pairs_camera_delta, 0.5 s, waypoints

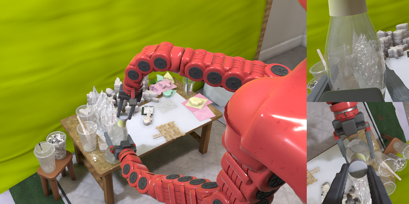R -111 50 1273, -24 69 68, -97 -19 -16, 32. L -156 133 1389, -38 -51 77, 91 -7 40, 72. Camera 1099, 2 -79 -61

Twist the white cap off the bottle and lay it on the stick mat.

R: position x=+2 y=-1 z=-2 rotation rx=+17.7 ry=-50.9 rz=-49.7 grip=-32 | L: position x=-1 y=-2 z=+0 rotation rx=-0.3 ry=+0.1 rz=-0.1 grip=-10
